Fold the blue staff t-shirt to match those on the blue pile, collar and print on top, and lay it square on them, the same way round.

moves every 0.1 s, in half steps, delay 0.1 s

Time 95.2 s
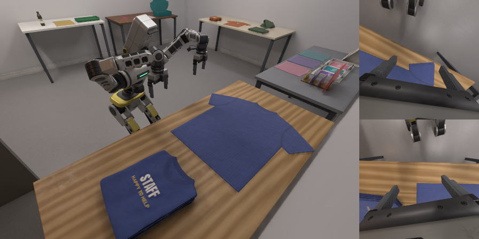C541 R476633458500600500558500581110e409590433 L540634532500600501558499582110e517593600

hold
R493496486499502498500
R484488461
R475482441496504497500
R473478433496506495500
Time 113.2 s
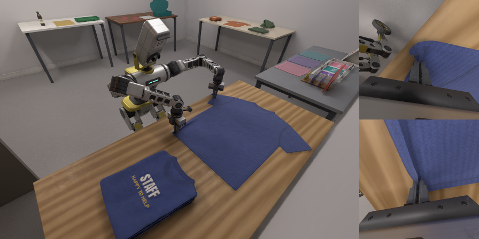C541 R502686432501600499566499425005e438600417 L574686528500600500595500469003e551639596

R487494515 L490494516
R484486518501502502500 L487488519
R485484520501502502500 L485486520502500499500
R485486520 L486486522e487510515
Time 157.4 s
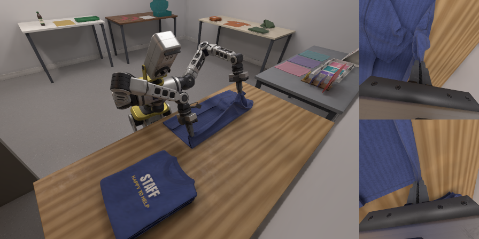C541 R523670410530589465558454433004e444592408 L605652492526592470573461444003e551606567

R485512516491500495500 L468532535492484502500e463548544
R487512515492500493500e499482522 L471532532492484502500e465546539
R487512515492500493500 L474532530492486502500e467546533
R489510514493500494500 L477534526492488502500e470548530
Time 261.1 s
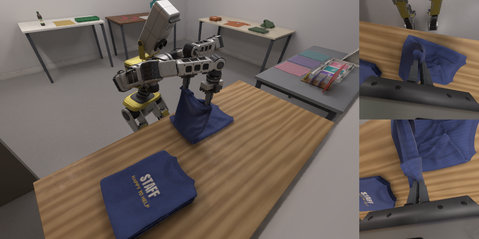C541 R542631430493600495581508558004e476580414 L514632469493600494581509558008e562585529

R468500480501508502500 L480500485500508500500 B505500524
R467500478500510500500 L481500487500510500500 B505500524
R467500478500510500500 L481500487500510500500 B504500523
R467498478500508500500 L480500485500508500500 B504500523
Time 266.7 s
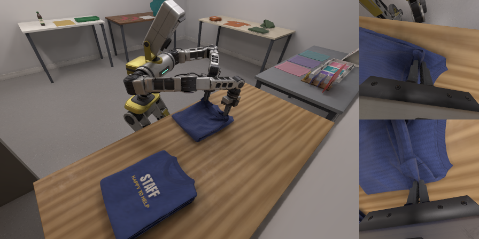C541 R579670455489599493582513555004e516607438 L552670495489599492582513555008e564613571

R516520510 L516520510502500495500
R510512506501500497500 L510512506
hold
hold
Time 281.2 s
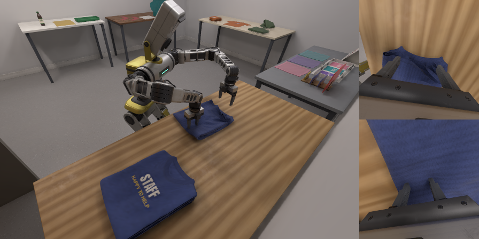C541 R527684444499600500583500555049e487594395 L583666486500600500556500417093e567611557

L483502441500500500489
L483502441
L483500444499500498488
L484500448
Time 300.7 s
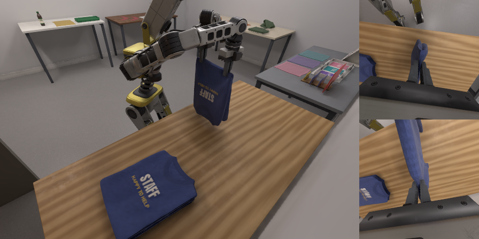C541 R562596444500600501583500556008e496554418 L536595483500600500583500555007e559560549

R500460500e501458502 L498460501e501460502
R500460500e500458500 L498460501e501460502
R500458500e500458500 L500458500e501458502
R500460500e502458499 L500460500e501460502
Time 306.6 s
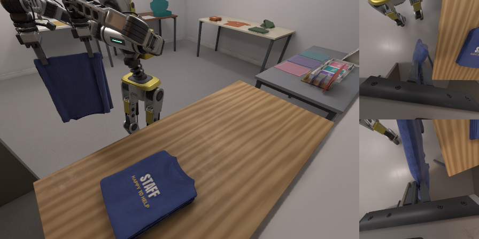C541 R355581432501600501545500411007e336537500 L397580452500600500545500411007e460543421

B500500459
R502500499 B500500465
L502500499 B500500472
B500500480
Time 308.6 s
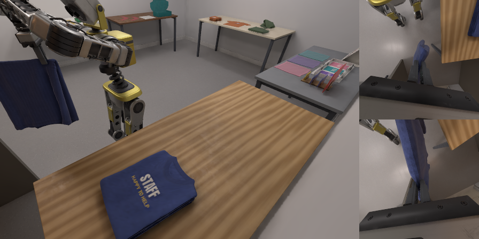C541 R313580415501600500530500405007e305537485 L358580429500600500530500405007e415543388

B518501540
L502500499 B522501548
L504500498 B525501556
R501500497 L501500497 B527501563
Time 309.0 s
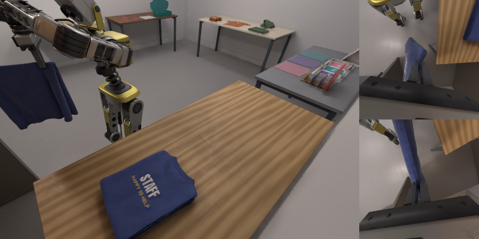C541 R319581400501600501541500409007e303537469 L361580419500600500541500409007e423543385

R501500497500498500500 B530502569
B532502574
B534503578
R502500499 L502500499 B535503581
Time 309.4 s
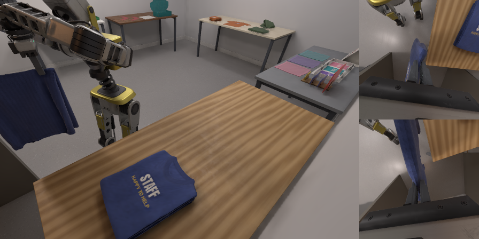C541 R333581375500600501559500419007e304537439 L371580402500600500558500419007e437544381

B536503582
L502500499500498500500 B536502583
B535503583
B535503581
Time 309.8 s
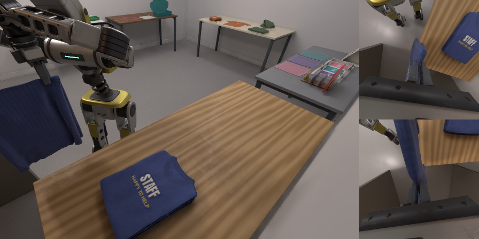C541 R356581349500600501576500436007e312537405 L386580384500600500576500435007e456544380

B534503578
B532502574
B529502569
L499498503 B527501563
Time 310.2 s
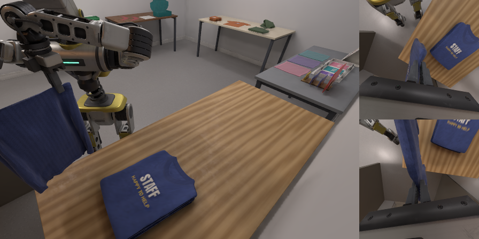C541 R383581330500600501589501455007e328537375 L405580372500600500589500455007e473544384

B524501556
R498500501 B521501548
B517501540
R498498501 B514500531
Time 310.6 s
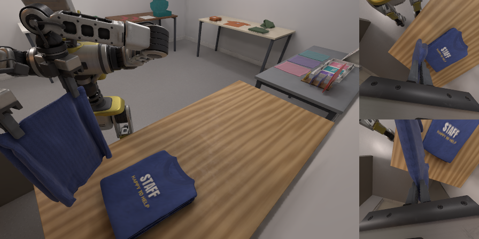C541 R405581321500600501596501471007e343537356 L419580366500600500596500471007e485544390

B510500522
B505500512
R496500500 L497500499
R496498502
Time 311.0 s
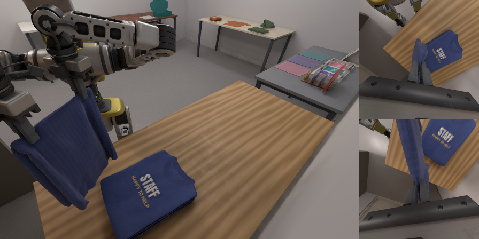C541 R415581318500600501597501478007e351537348 L426580364500600500597500477007e490544392

hold
L500500500
R502500499500500500500
hold
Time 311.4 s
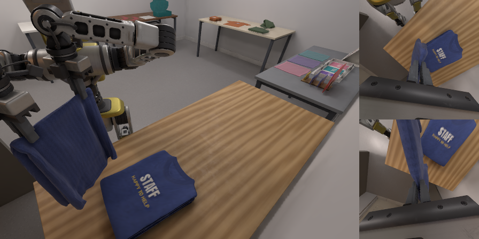C541 R414581319500600501597500478007e350537348 L425580364500600500597500477007e489544392

hold
hold
hold
hold
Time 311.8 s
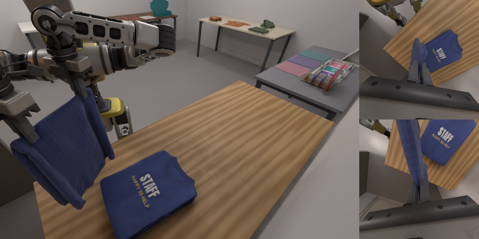C541 R415581319500600501597500477007e350537348 L426580364500600500597500477007e489544392

hold
hold
hold
hold
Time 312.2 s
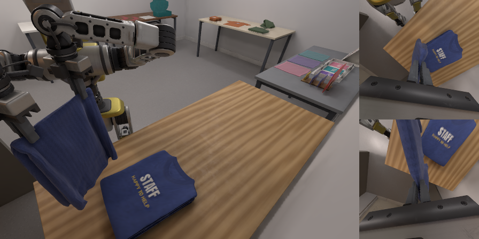C541 R415581319500600501597500477007e350537348 L426580364500600500597500477007e489544392

hold
hold
hold
hold
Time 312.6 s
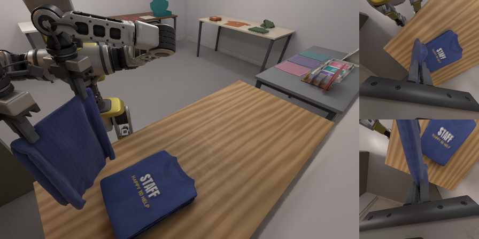C541 R415581319500600501597500477007e350537348 L426580364500600500597500477007e489544392

hold
hold
hold
hold
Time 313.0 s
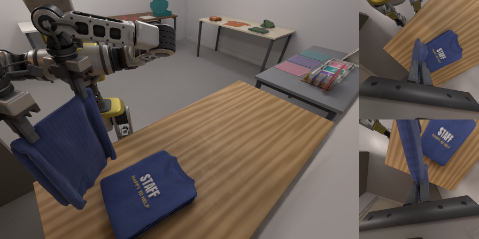C541 R415581319500600501597500477007e350537348 L426580364500600500597500477007e489544392

hold
hold
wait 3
R500500500500502500500 L502500499500502500500
R498500501498510501500 L512500497500510500500
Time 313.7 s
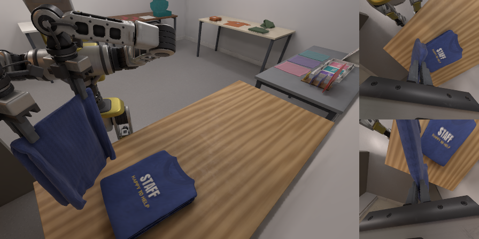C541 R415581319500600501597500477007e350537348 L426580364500600500597500477007e489544392

R496498502498518501500 L523500493500518500500e515500513
R495498503498522501500 L531500490500522500500e518494520
R495498504500524500500 L533498491498524501500e520500519
R496498506500526500500 L535500490500524500500e520508515
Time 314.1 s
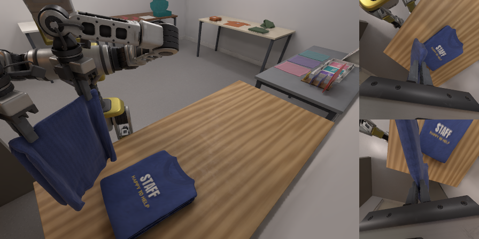C541 R414580319499600500594500465007e349536349 L431580363500600500593500464007e492543395

R500498509500526500500 L537500489500526500500e518506516
R502500510500526500500 L539500488500526500500e518500520
R503498512499528498500 L540500490500528500500e518502520
R504498514499528498500 L541500488499528498500e518508516
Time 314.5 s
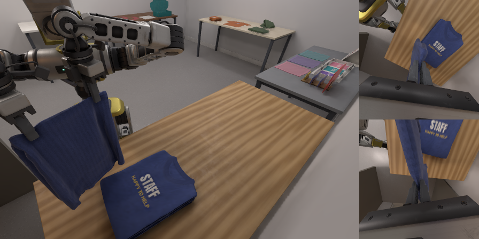C541 R414580321500600500585500447007e349535350 L439580360500600500585500447007e496545398

R505500515500528500500 L544500486499528498500e517506518
R510500517500530500500 L547500487500530500500e517502523
R515500522500530500500 L549498488500530500500e520504524
R519498526500532500500 L552498489500532500500e520504524
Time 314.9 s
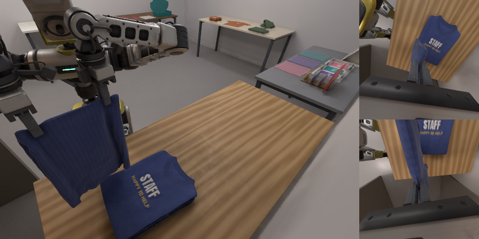C541 R416580324500600500571500430007e349533351 L448580358500600500572500430007e500546402

R522500527500532500500 L555500490500532500500e518502525
R525500530500532500500 L555500490500532500500e517506523
R526500532500532500500 L554500488499534498500e515510517
R530500535500534500500 L554500488499534498500e513506518
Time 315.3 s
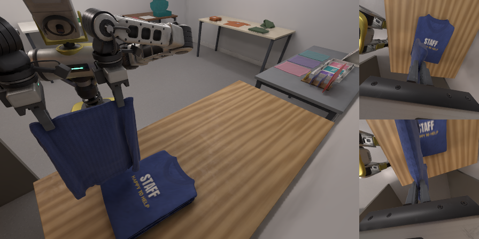C541 R420580330500600500553500415007e352531353 L460580355500600500554500416007e504547407

R530500535502534499500 L554500488500534500500e511502519
R533500537503534501500 L555500485500534500500e511504515
R536502538503534501500 L555502485500534500500e511510510
R539504541504534500500 L553504486500536500500e511512508
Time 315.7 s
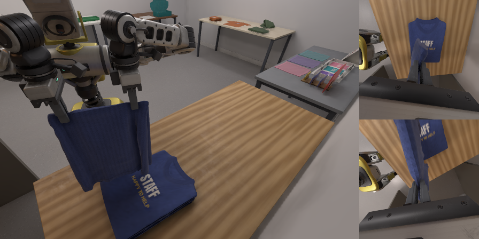C541 R427580338499600501531501405007e357529357 L471580352500600500531500405007e506548411

R541504540504534500500 L552504489499536498500e508506512
R541504540504534500500 L548504489499534498500e504498514
R544504541507534501500 L545502488500532500500e504502509
R544502541511532499500 L543502488502532499500e503504501
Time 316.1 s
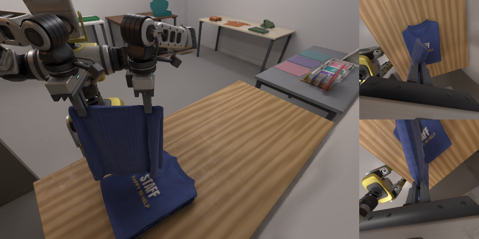C541 R436581347500600504507504400007e365528360 L482581350500600500507500400007e508549413

R545504539513530499500 L544504490504532500500e500504496
R545504539514530498500 L541504489508532498500e494496492
R547504538519530498500 L538502491512530497500e488488488
R546502536522528496500 L536502492514528496500e484482485
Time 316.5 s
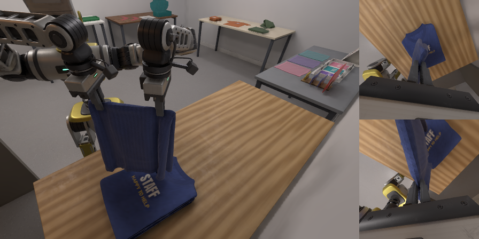C541 R445582355502599514484514402007e373530363 L491582348501600505484505401007e508550412

R546504536522528494500 L537504494514528496500e482482486
R548504537521528492500 L535504495514528496500e482482486
R548504537523526492500 L534502497511526495500e483482488
R548504537522524490500 L533504500511526495500
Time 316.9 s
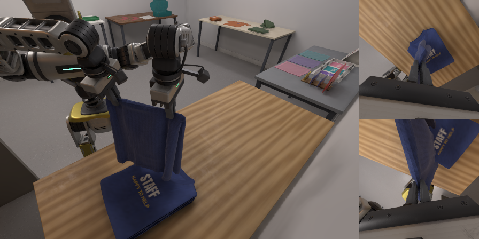C541 R455583363511595528466530411007e379535364 L499583347505599514465515408006e504546409

R548506537519524489500 L530506503511524495500
R548504537519524489500 L531506505510524493500e495494498
R547506538521522488500 L530506508508522494500e495488503
R547506538521520488500 L528506509508522494500e497492504
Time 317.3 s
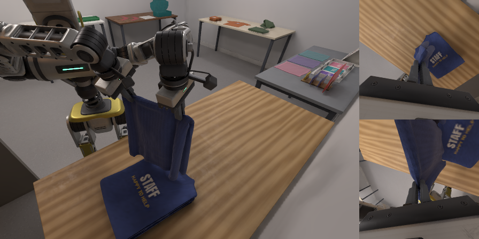C541 R466584371523589539454546424007e382538363 L506584347512597520450524417006e503544407

R547506535520520486500 L528506509508520494500
R546506531517520485500 L528506507508520494500
R544506528517520485500 L527508505508520494500
R544508523517520485500 L525508501507520492500
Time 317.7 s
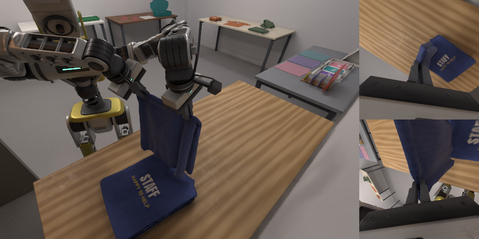C541 R475586378538580546449560438007e383541362 L511586349519595524440530426006e503544408

R542510520517518485500 L523506498507518492500
R544508513515516484500 L524506491506518493500
R545510506515516484500 L524506486506516493500
R547510500513516485500 L528506485506516493500
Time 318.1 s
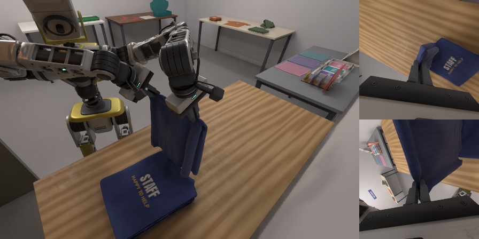C541 R485588382552570549450572452007e384545360 L517587348527593525432537436006e502545406

R547512496513516485500 L529506482506516493500
R546512494512516483500 L530506479506514493500
R541512494511514486500 L526506479504512494500
R526506494506508490500 L516504486503508496500
